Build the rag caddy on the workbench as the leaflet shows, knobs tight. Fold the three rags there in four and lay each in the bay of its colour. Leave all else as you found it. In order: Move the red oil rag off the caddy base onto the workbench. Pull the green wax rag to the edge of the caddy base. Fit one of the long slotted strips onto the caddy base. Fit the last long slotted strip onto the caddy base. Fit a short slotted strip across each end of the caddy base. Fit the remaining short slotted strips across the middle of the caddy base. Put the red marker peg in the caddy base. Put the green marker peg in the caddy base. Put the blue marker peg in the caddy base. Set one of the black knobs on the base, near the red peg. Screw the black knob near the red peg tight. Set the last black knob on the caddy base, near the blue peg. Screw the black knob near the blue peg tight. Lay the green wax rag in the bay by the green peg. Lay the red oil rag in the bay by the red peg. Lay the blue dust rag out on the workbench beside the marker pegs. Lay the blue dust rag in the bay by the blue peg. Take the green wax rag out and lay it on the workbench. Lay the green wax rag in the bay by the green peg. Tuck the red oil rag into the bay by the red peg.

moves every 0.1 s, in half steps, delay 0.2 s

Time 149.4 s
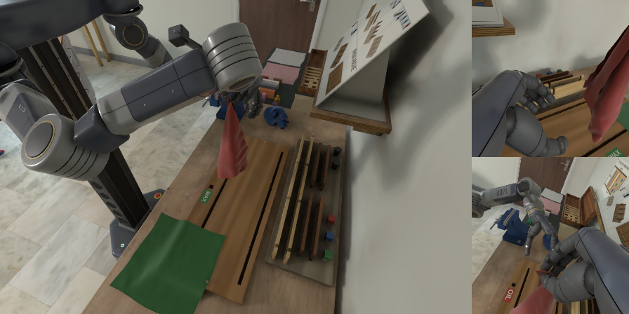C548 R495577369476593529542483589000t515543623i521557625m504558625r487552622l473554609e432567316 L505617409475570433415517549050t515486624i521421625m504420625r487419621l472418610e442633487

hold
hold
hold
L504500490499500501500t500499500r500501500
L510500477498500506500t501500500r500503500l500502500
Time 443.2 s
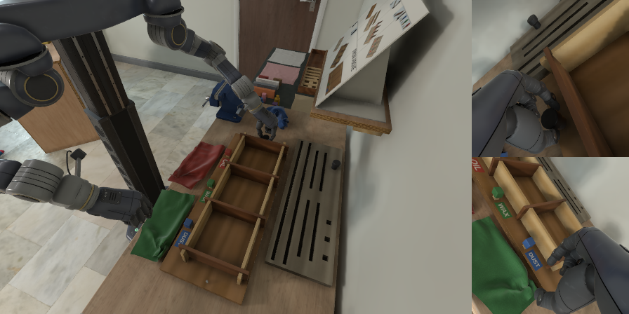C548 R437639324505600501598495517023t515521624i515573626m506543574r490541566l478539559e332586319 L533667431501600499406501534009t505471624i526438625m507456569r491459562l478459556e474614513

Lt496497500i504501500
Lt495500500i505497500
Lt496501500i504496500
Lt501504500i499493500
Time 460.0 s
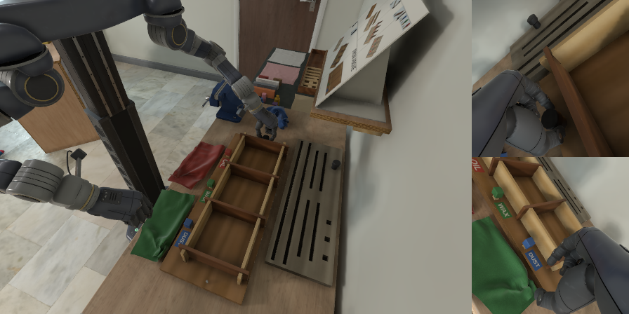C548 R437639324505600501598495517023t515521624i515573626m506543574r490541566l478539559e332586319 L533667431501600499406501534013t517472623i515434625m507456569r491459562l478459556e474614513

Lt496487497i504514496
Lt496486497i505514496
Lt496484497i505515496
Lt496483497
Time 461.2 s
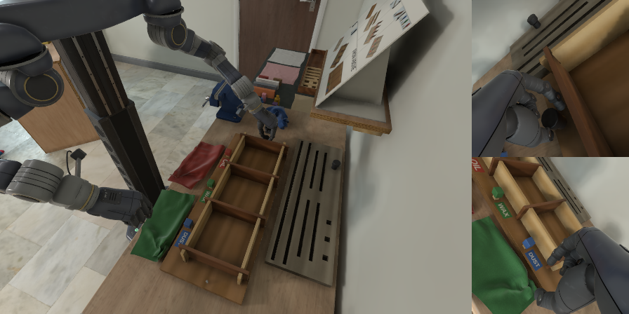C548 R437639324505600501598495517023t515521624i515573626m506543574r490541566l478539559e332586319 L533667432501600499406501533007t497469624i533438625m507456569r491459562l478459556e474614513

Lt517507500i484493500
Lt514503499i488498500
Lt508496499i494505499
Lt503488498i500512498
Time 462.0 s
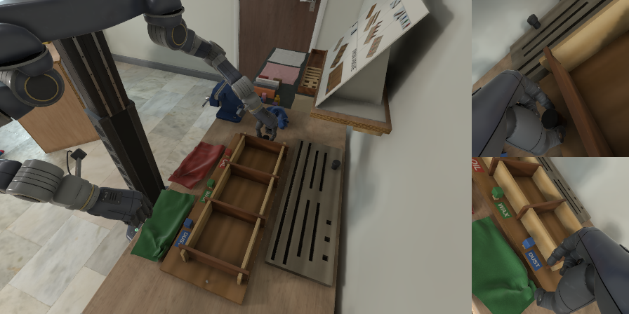C548 R437639324505600501598495517023t515521624i515573626m506543574r490541566l478539559e332586319 L533667431501600499406501534013t516472624i515434625m507456569r491459562l478459556e474614513

Lt496486497i505514496
Lt495485497i505515496
Lt496483497i505515496
Lt497482497i503516496
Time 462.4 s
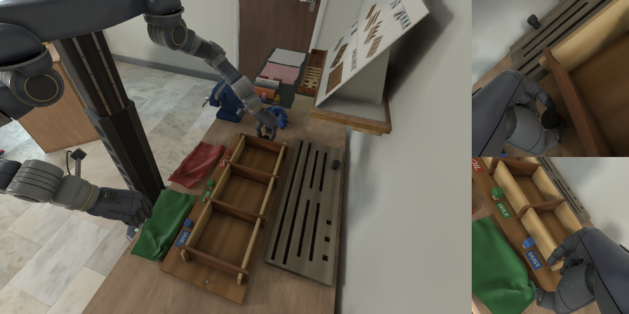C548 R437639324505600501598495517023t515521624i515573626m506543574r490541566l478539559e332586319 L533667431501600499406501534012t511472624i521435625m507456569r491459562l478459556e474614513

Lt499482497
Li499514496
Lt497497500i504501500
Lt495500500i505497500
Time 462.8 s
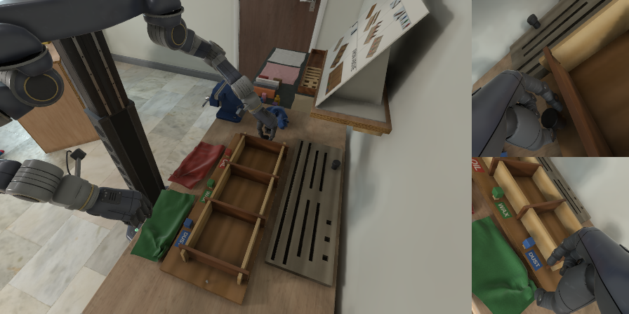C548 R437639324505600501598495517023t515521624i515573626m506543574r490541566l478539559e332586319 L532667431501600499406501534005t502468624i528441625m507456569r491459562l478459556e474614513

Lt496501500i504496500
Lt501504500i499494500
Lt510508500i491492500
Lt516508500i484492500
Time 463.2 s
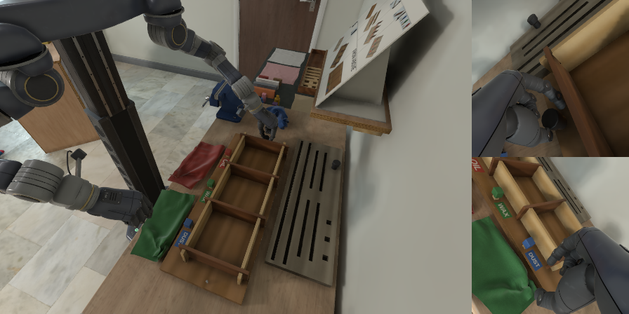C548 R437639324505600501598495517023t515521624i515573626m506543574r490541566l478539559e332586319 L533667432501600499406501534008t498469624i533437625m507456569r491459562l478459556e474614513

Lt516506500i485495500
Lt510499499i492502500
L499500501t504491498i498509499
Lt501485497i501515497
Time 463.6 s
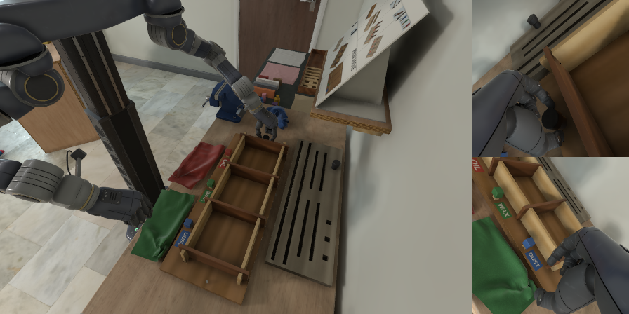C548 R437639324505600501598495517023t515521624i515573626m506543574r490541566l478539559e332586319 L533667432501600499406501534018t516476624i515430625m507456569r491459562l478459556e474614513

Lt498487498i502514497
Lt497487497
Lt496487497i503514496
Lt496487497i504514496
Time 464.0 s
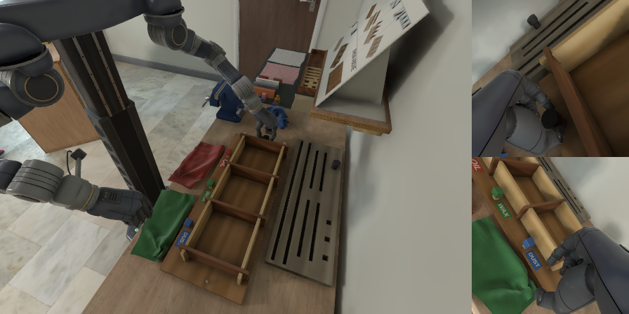C548 R437639324505600501598495517023t515521624i515573626m506543574r490541566l478539559e332586319 L533667431501600499406501534012t516472624i515433625m507456569r491459562l478459556e474614513

Lt496485497i505515496
Lt496484497i505515496
Lt497483497i504516496
Lt499482497
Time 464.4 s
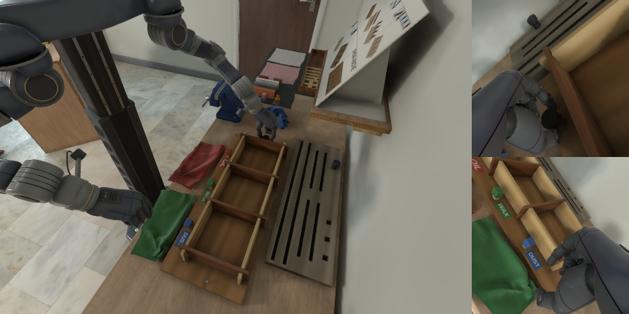C548 R437639324505600501598495517023t515521624i515573626m506543574r490541566l478539559e332586319 L533667431501600499406501534011t510472624i521435625m507456569r491459562l478459556e474614513

Li499515496
Lt496496500i503502500
Lt496499500i505499500
Lt495500500i505497500
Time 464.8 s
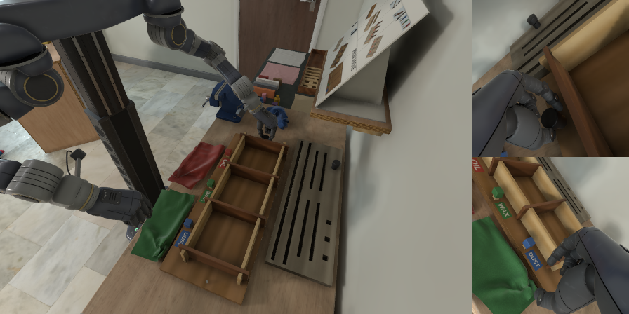C548 R437639324505600501598495517023t515521624i515573626m506543574r490541566l478539559e332586319 L532667431501600499406501534005t501468624i529440625m507456569r491459562l478459556e474614513

Lt499502500i502496500
Lt506506500i494493500
Lt514509500i487492500
Lt517507500i484494500
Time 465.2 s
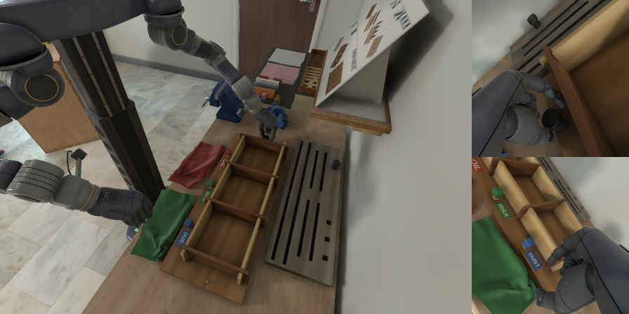C548 R437639324505600501598495517023t515521624i515573626m506543574r490541566l478539559e332586319 L533667432501600499406501534010t500470625i531435625m507456569r491459562l478459556e474614513

Lt513502499i489499499
Lt506494499i495506499
Lt502487498i500513498
Lt501485497i502515497
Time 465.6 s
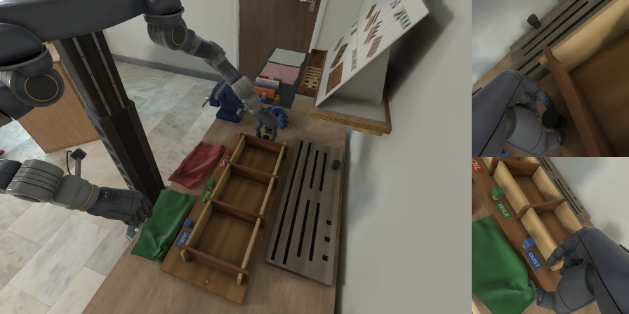C548 R437639324505600501598495517023t515521624i515573626m506543574r490541566l478539559e332586319 L533667432501600499406501534016t517475624i515432625m507456569r491459562l478459556e473614513

Lt497487497
Li503514496
Lt496487496i504514496
Lt496486496i505514496
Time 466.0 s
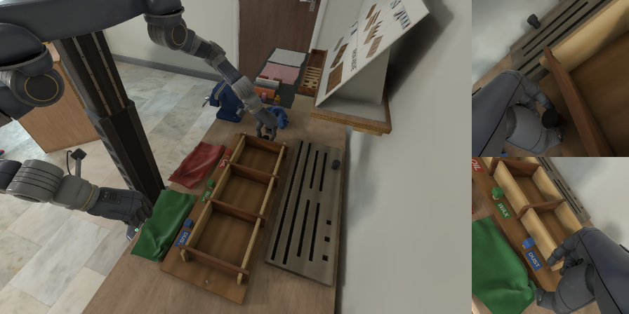C548 R437639324505600501598495517023t515521624i515573626m506543574r490541566l478539559e332586319 L533667431501600499406501534013t515472624i516434625m507456569r491459562l478459556e474614513

Lt496485497i505515496
Lt496483497i504515496
Lt498482497i502516496
Lt500482497i500515496
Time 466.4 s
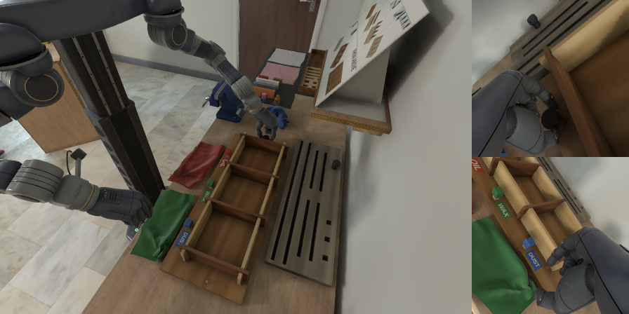C548 R437639324505600501598495517023t515521624i515573626m506543574r490541566l478539559e332586319 L533667431501600499406501534010t507471624i524436625m507456569r491459562l478459556e473614513

Li498514496
Lt496498500i504500500
Lt495500500i505497500
Lt497501500i504496500
